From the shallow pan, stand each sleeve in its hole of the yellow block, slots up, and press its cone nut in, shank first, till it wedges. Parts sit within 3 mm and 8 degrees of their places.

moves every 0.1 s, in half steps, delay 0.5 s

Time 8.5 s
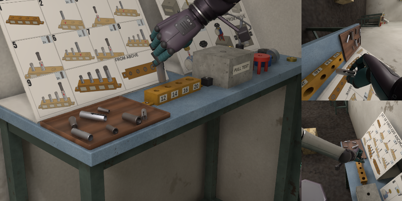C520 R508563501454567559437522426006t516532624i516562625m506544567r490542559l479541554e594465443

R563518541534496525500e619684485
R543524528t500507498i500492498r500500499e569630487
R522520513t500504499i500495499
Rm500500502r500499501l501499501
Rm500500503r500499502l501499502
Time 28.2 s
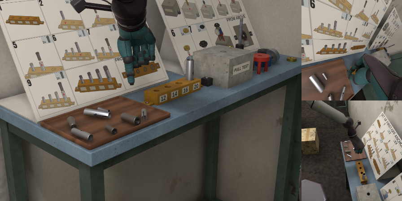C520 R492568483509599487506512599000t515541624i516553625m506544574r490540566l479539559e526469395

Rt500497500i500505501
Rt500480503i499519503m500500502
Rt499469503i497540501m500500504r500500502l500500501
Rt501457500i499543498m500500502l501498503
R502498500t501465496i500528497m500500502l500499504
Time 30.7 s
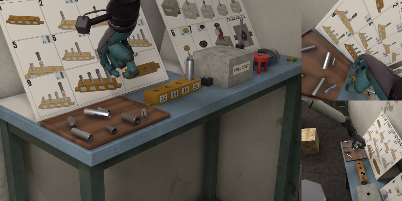C520 R486569478535593514429516568017t517524606i517569608m506543574r490541566l479539559e535462400

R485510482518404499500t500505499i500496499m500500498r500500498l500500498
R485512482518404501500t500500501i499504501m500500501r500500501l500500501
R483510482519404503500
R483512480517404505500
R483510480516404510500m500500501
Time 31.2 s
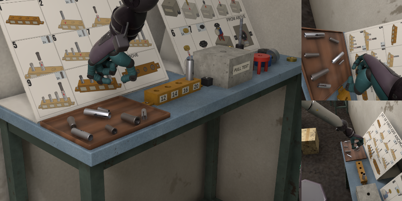C520 R483571476525588541404518520012t517527606i518564606m506543573r490540565l479539559e544458409

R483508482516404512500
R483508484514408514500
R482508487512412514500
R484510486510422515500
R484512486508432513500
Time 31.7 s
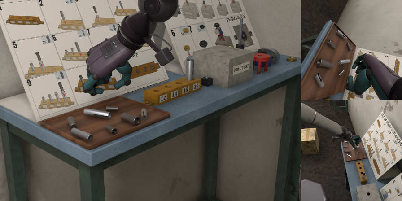C520 R478574472489581557413520455013t517527606i517567608m506543574r490540566l478539560e567464439

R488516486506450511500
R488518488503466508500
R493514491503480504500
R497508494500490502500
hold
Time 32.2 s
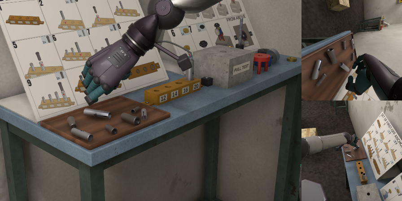C520 R473576469452574547448519417013t517527607i517567608m506543574r490540566l478539560e589494466

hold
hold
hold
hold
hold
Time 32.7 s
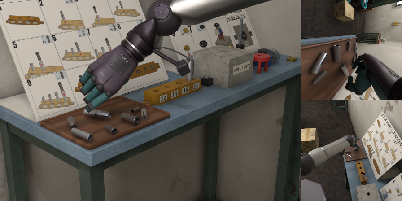C520 R471579467443572540461519410013t517527607i517567608m506543574r490540566l478539560e592506470

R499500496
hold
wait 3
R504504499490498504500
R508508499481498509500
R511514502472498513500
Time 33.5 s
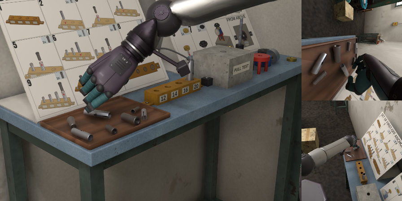C520 R470579467443572540461519410013t517527607i517567608m506543574r490540566l478539560e591506470

R511518502470498515500
R508522501477498510500
R504524499487498506500
R504524497
R502522498
R502518498
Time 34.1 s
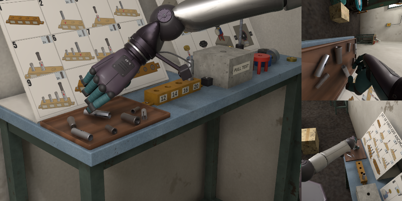C520 R471580466440573532461509408013t517527607i517567608m506543574r490540566l478539560e595513472

R500514500
hold
hold
R502502498
hold
